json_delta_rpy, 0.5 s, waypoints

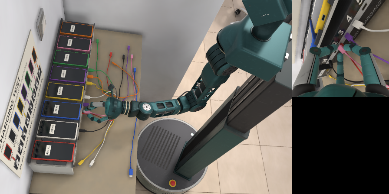R 483 271 75, 80 34 -50, -46 -20 -87, 21, tips 0 -18 152, 17 10 152, -16 9 152. Base. Camera 205 733 1228, 7 -49 -87, -89 -41 17

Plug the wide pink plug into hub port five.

{"arm": {"position": {"x": 1.1, "y": -1.0, "z": -3.5}, "rotation": {"roll": 2.2, "pitch": -5.2, "yaw": -0.2}, "thumb": {"thumb_x": 0.0, "thumb_y": 0.0, "thumb_z": 0.7}, "index": {"index_x": -0.9, "index_y": -1.0, "index_z": 0.0}, "middle": {"middle_x": 1.0, "middle_y": 0.0, "middle_z": 0.0}}, "base": {"forward": 0.1, "left": 0.0, "turn_left": 0.0}}
